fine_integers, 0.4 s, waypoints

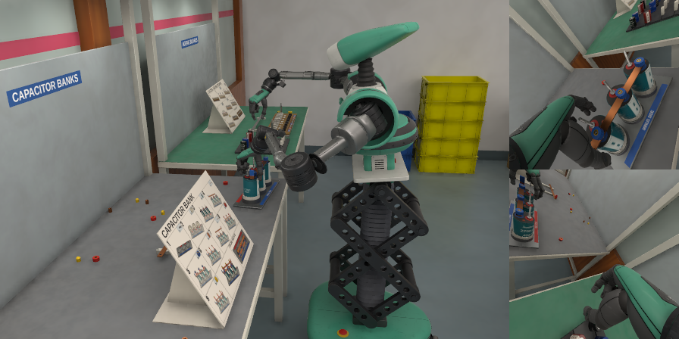R 524 -497 223, 1 0 -100, 76 65 1, 16, tips 15 25 124, 15 69 125, 6 44 74, -10 40 66, -21 39 59. L 465 27 124, 0 -2 -100, -83 56 -1, 81, tips 15 1 124, 24 -95 125, 6 -95 125, -10 -40 66, -21 -39 59. Base. Camera 134 1675 784, 18 -92 -36, -98 -18 -3
52394,-49687,22331,13133,28385,64,1618,1527,2522,12405,1517,6907,12521,631,4373,7417,-972,4006,6598,-2119,3934,5911,46462,2731,12397,14663,-27677,313,8074,1498,97,12400,2357,-9457,12519,595,-9498,12476,-990,-4030,6603,-2143,-3894,5924,0,0,0

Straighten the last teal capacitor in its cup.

52391,-49707,22325,13058,28433,61,1635,1513,2503,12406,1505,6895,12516,615,4388,7373,-977,4010,6548,-2095,3928,5916,46323,2276,12314,13094,-28374,322,8071,1512,131,12397,2353,-9478,12516,590,-9518,12477,-990,-4022,6623,-2080,-3888,5886,-27,-40,-2
